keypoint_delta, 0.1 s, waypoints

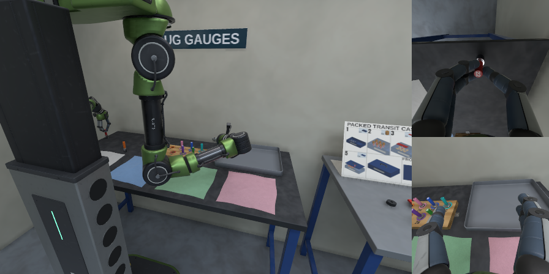R 118 396 926, 19 37 91, 98 0 -20, 126, tips 0 -75 146, 12 74 147, -12 74 147. L -777 514 1391, 0 100 0, 39 0 92, 4, tips 0 11 145, 12 -10 147, -12 -10 147. Base. Camera 577, 0 38 93, 100 -1 0

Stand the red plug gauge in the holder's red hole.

R501499500499502499499503499i500500500 L500475500498501496502501505t500494498i500505498m500506498 B499500500
